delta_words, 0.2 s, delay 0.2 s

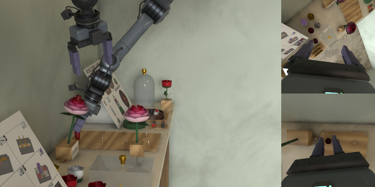R -248 490 1585, -46 89 -4, -8 0 100, 29. L -136 183 1190, 4 95 32, 80 -23 56, 94. Base. Camera 565, 0 22 98, 100 0 0

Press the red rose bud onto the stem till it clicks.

R down 7 L right 0 B500500500
